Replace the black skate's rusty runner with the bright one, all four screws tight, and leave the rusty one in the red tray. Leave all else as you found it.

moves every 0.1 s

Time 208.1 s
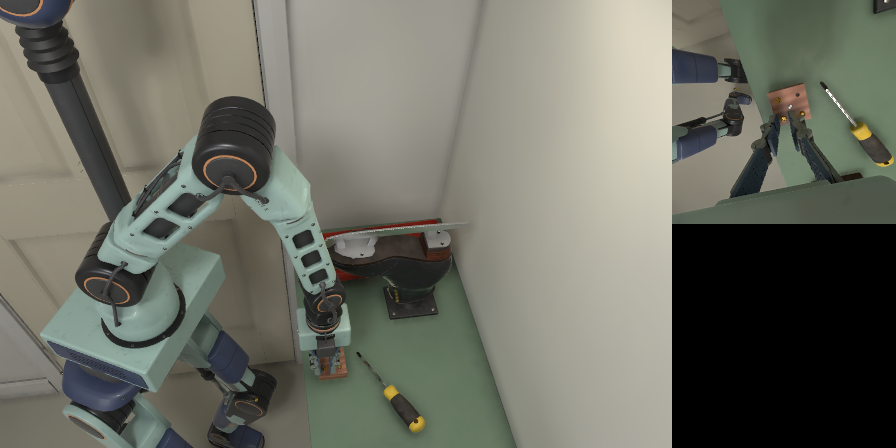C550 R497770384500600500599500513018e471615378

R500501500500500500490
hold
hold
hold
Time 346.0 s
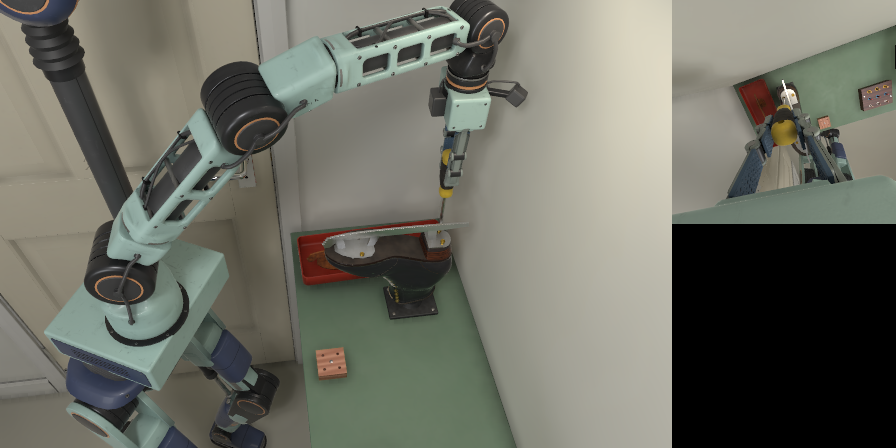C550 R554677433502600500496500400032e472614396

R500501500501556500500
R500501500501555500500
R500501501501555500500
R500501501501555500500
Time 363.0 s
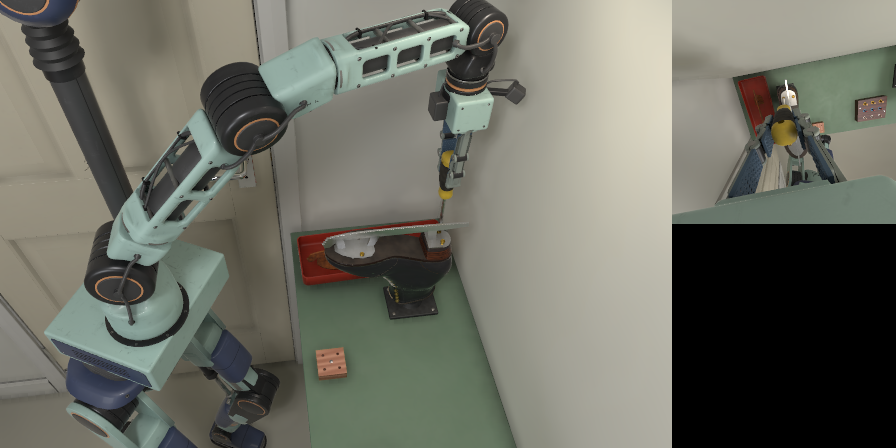C550 R554678433502600500510500400032e473614395

R500503501501556500500
R501503500501555500500
R501503500501556500500
R501503500501557500500
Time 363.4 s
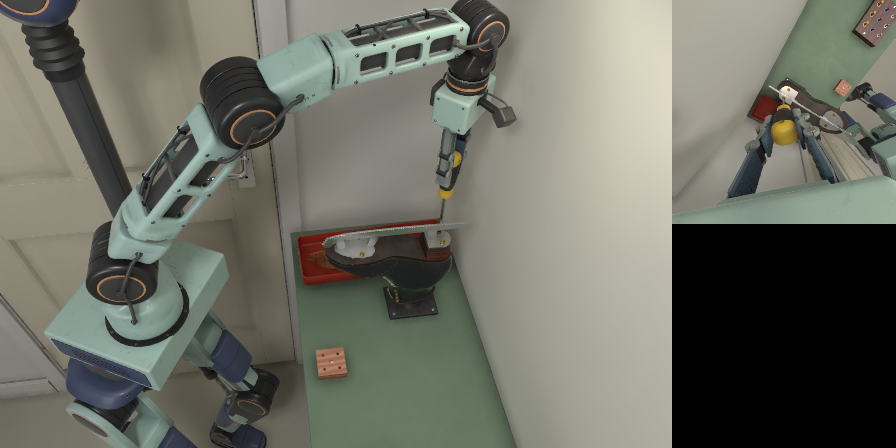C550 R554678434501600500433501426032e472614398

R500502500501555500500
R500502501501555500500
R501502501501556500500
R501502500501555500500
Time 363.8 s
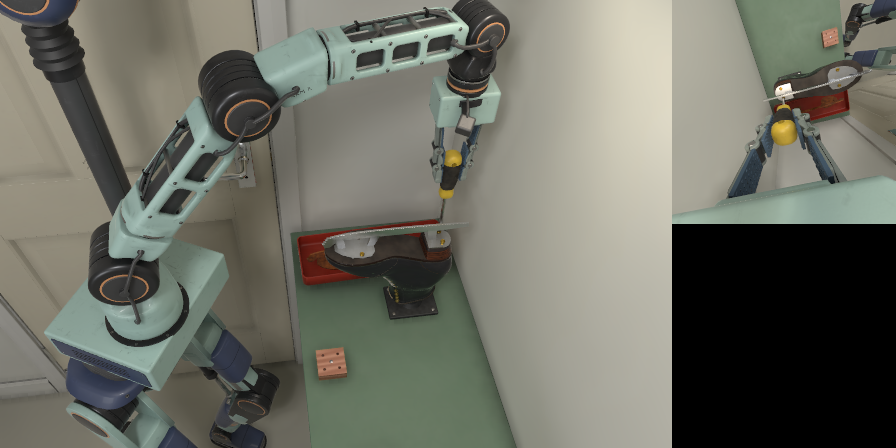C550 R554678434501600501400501499032e470614401

R501502500501555500500
R500502500501548500500
R500502500500541500500
R500502500500525500500
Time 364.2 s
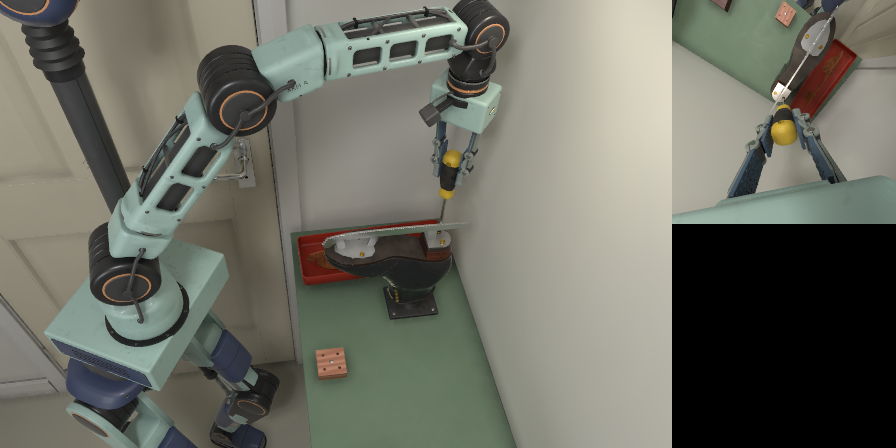C550 R554678434502600501420501560032e469613404

R500502500500509500500
hold
hold
R500499501
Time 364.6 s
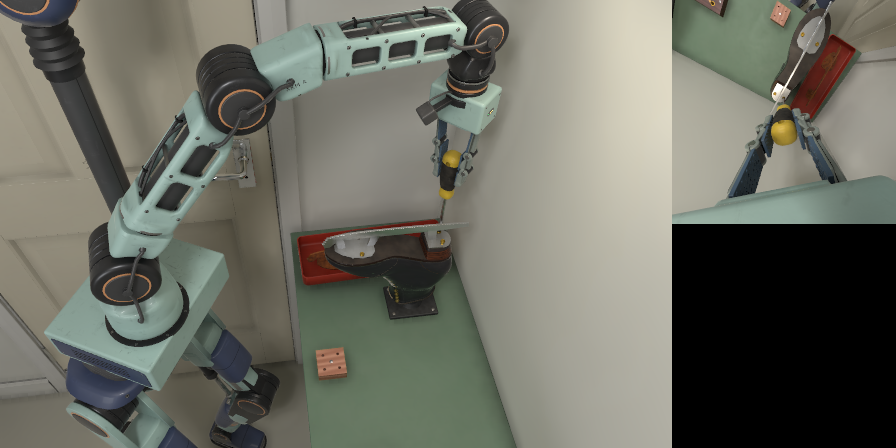C550 R554678434502600501422501562032e469613404

R500497500500497500500
R500497500500483500500
R500499500499468500500
R500500500499457500500
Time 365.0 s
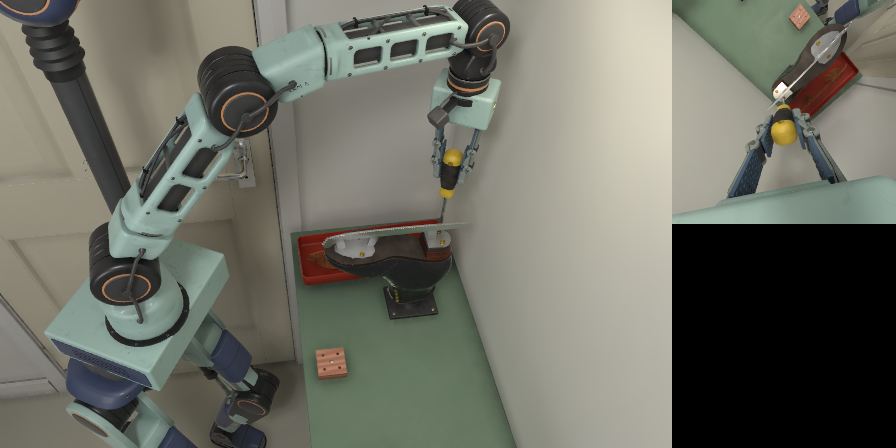C550 R554677434502600501405501533032e469613403

R499500501499450500500
R499500500499446500500
R500500500499446501500
R500500500498445500500e506502491
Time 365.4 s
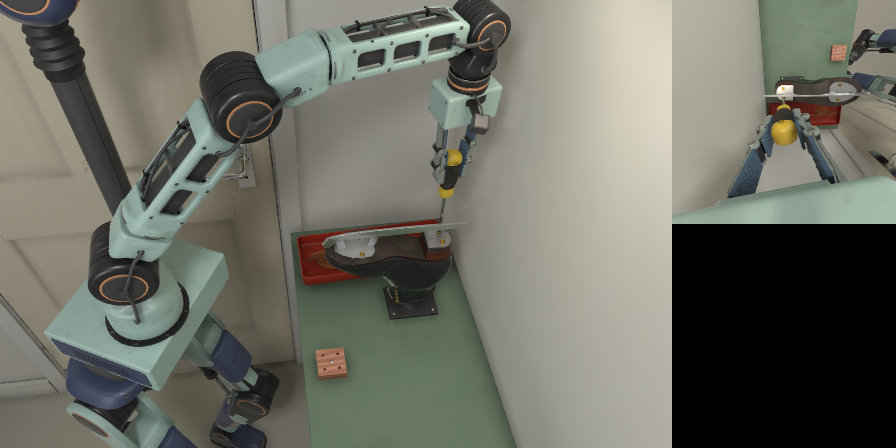C550 R554677434501600500411501454032e471614401

R500500500499445500500
R499500500499445500500
R500500500499446500500
R500500500498445500500
